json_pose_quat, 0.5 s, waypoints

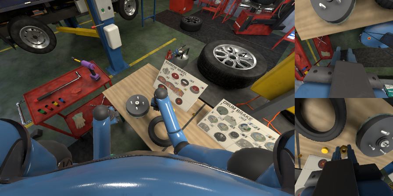R 460 -56 170, 8 3 -100, 19 98 4, 23. L 354 220 219, 26 -1 -97, -90 -36 -23, 23. Base. Camera 99 2 892, 53 2 -85, 3 -100 0
{"right": {"position": [0.460, -0.056, 0.170], "rotation": [0.038, 0.098, 0.994, 0.019], "gripper": 0.023}, "left": {"position": [0.354, 0.220, 0.219], "rotation": [0.069, -0.819, 0.560, -0.109], "gripper": 0.023}, "base": [0.000, 0.000, 0.000]}

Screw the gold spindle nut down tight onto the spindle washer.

{"right": {"position": [0.514, 0.056, 0.166], "rotation": [0.026, -0.056, 0.998, 0.005], "gripper": 0.000}, "left": {"position": [0.355, 0.220, 0.219]}}
